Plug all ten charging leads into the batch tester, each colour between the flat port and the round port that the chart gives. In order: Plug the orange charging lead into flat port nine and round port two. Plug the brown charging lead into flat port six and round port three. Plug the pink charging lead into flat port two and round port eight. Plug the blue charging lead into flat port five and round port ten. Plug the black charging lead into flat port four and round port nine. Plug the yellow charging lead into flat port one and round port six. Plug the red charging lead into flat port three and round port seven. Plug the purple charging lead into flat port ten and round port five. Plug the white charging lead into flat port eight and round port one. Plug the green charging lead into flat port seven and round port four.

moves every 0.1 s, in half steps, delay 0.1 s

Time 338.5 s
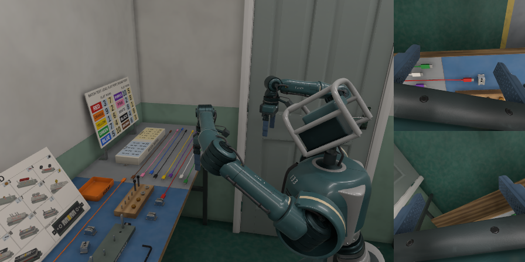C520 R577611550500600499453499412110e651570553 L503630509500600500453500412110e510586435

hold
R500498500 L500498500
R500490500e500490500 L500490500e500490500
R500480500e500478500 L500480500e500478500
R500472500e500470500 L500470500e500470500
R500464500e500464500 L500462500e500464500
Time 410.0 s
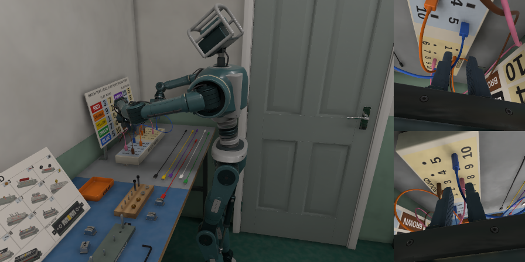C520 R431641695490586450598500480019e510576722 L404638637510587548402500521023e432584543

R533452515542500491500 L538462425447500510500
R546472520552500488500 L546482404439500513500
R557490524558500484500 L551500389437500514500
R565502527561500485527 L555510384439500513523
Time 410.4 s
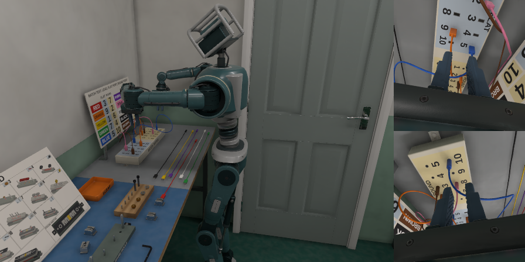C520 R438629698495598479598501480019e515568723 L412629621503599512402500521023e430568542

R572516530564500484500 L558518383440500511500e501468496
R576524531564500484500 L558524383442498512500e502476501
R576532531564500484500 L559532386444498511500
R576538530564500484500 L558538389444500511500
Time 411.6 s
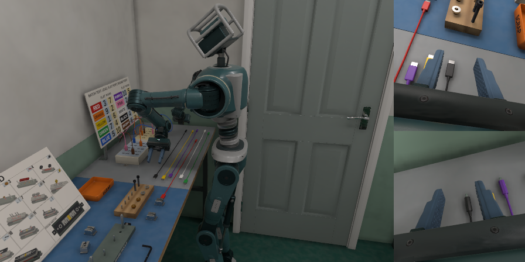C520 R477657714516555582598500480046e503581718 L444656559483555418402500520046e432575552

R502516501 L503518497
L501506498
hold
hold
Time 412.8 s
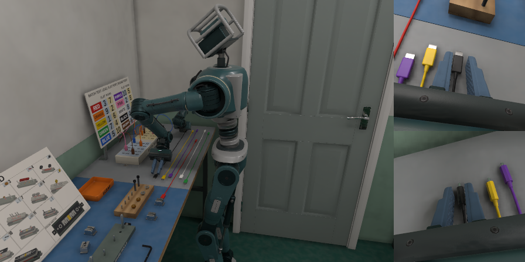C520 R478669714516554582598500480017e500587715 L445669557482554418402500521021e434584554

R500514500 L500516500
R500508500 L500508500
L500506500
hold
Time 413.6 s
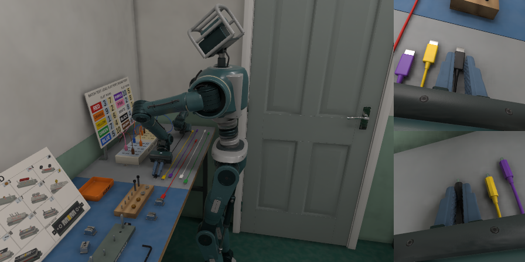C520 R478671713517554583598500480011e499589714 L445671557482554418402500522015e434587555

hold
hold
R494490498 L496494505e499488504
R491474495497500503500 L495478509
R489448489496502511500 L494454515507502498500
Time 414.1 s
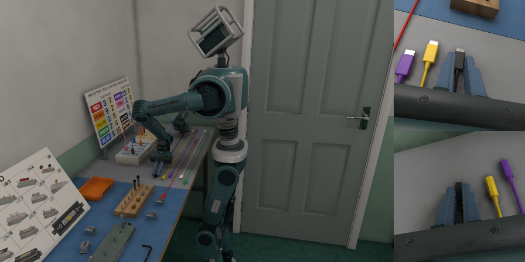C520 R477670713516554582598500480010e499587715 L445670558482555418402500522015e434585555

R486428482495504519500 L493436523512500496500
R475410475491510533500 L488420536519500495500
R466402472487516544500e533450521 L481410549526500493500
R457406468484520554500 L473412558535500492500
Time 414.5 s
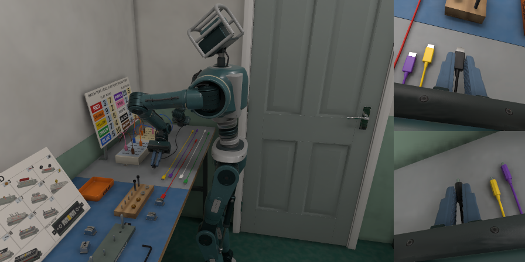C520 R474656709510561579596514476010e504581719 L443657563483563424403500522015e431574551

R446412466480522559500 L466418566540500490500e496426455
R440422466475526559500 L459426574543500489500
R436432465472528560500 L450434584545500489500
R434444466469530557500 L445442588547500490500
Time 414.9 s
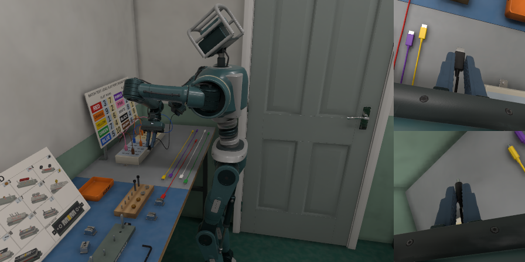C520 R463636702494574567577546456010e511572722 L435639578488583446403500522015e430559542

R431454467466530555500 L443450592549500489500
R431466467463532552500 L439460597552500488500
R432476470460534549500 L436468600552500488500e498512493
R436488471457534545500 L434480599556500487500e497522497
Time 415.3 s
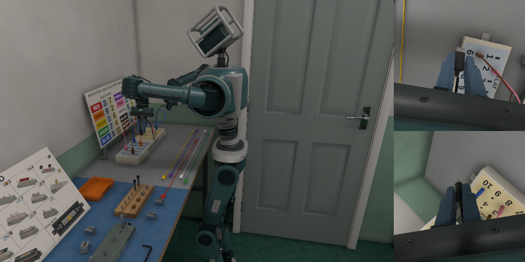C520 R448625694475583549540555427010e513570723 L422627598496598480402500522015e430557536

R442498473453534544500 L436490600559500486500e496544494
R447510475453534540500 L441506591559500486500e496562494
R455522478452534535500 L450524579558500488500e499572497
R466542483457528528500 L462546560549498489500e503574493
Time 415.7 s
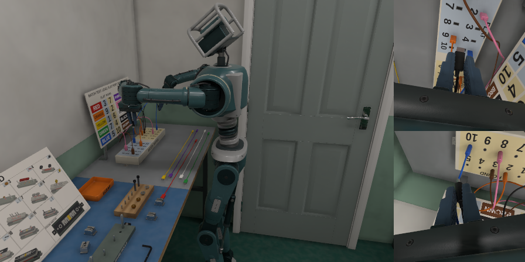C520 R435624688458586528502532405010e514571723 L408624619506597523403500522015e430565536

R475558488463522522500 L473562543540498492500
R485574494475516514500 L485578527526500493500
R493582497486510508500 L492584514514500497500
R497580497494504504500 L498578506
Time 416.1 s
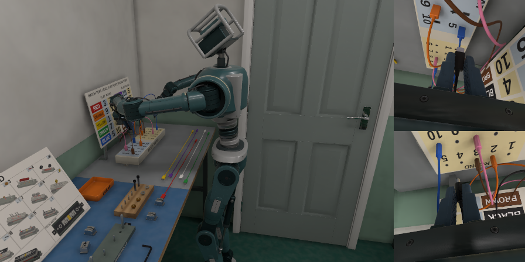C520 R429636685448584513481503402010e517577723 L401637629512585551402500522015e431581536

R500568500e490520494 L502564501
R502550501e493510497 L503548499
R500530500 L500530500
R500516500 L500514500
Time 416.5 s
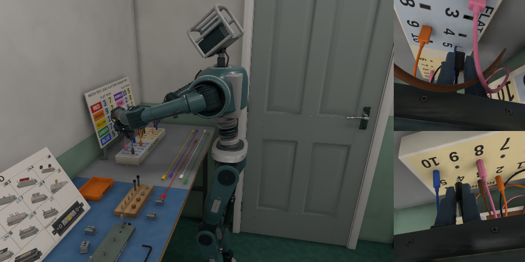C520 R429651684446584511480500402010e516581722 L401651630512584553402500522015e433589538

hold
hold
hold
R500502500 L501506498
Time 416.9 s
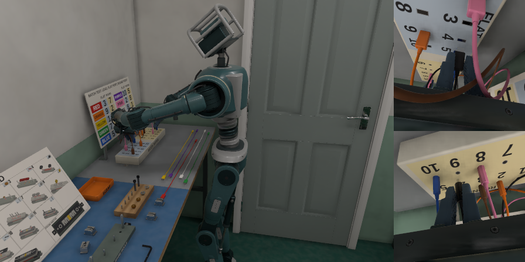C520 R429653684446584511480500402010e515582722 L401653630511584553402500522015e433590538

R498506499 L501510498
R499510497 L500512500
R501510498 L500512500
R500512500 L500512500
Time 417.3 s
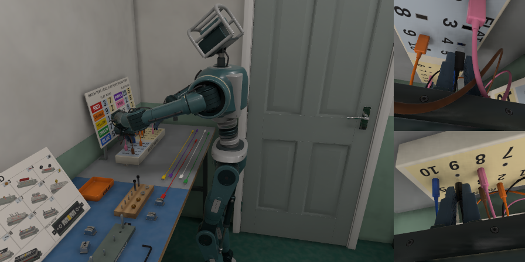C520 R429655684446584511480500402010e515583722 L401655630512584553402500522015e433591538

R500514500 L500514500
R500516500 L500518500
R502520501 L499522497e503506503
R502530501 L500532496e502508505
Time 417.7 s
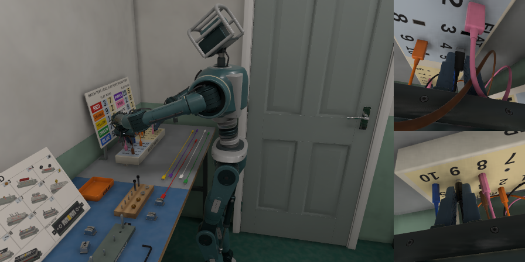C520 R429657684446583511480500402010e514584721 L401657630511584553402499522015e434593539

R504540500 L500540494
R504538500 L500538494
R506530500 L500532494
R504516501 L500518496
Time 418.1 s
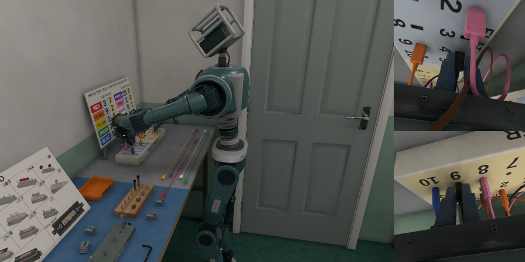C520 R429659684444582512480500402010e514585721 L401659629511583555402499522015e434593540

R502504501 L501506498
R502502501 L501504498
R502500501
L501502498
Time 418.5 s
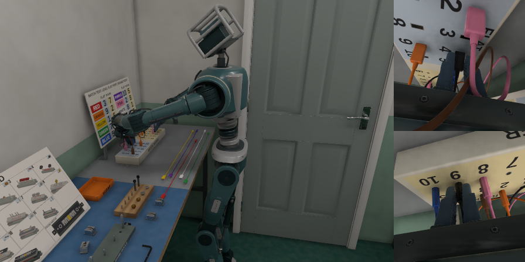C520 R429659684446583511480500402010e514585721 L401659630511584553402499522015e434593539

hold
R502500501501500498510 L501504498500500500510
R502500501501500498509 L501504498500500500508
R500500500
L500500500
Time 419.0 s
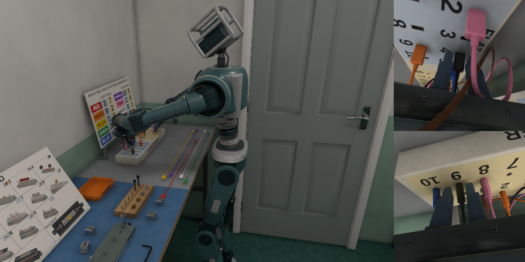C520 R429659684447584511480500402019e514585721 L401659629511584553402499522023e434593539

R500498500 L500498500
R500486500 L500488500
R500470500 L500474500
R500446500 L500452500
